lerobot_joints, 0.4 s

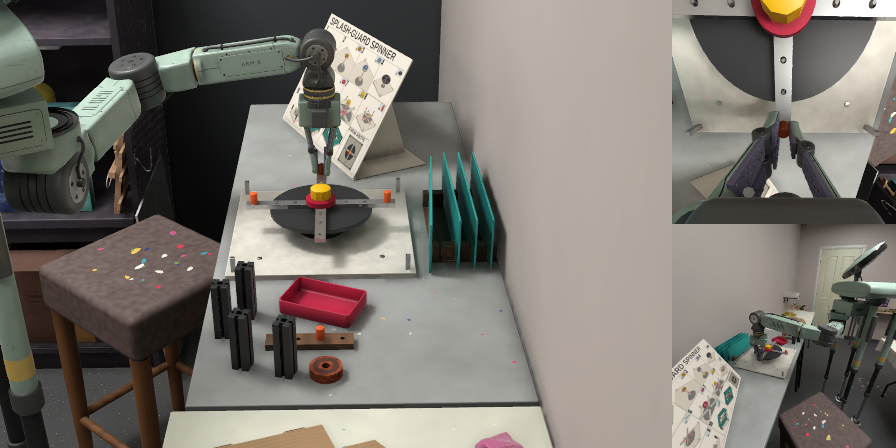R joints -50 97 82 83 -96 -99 87, 796 87 82, 0 0 -100, -87 50 0, 11. Torso joints 619. Base. Camera -73 -1501 908, 44 77 -47, 86 -50 -2
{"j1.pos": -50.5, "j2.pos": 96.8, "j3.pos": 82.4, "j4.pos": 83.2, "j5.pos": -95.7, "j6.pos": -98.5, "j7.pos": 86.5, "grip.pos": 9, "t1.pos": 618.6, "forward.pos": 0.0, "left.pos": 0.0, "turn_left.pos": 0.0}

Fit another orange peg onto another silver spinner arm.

{"j1.pos": -50.4, "j2.pos": 96.8, "j3.pos": 82.3, "j4.pos": 83.1, "j5.pos": -95.7, "j6.pos": -98.6, "j7.pos": 86.6, "grip.pos": 23, "t1.pos": 618.7, "forward.pos": 0.2, "left.pos": 0.0, "turn_left.pos": 0.0}
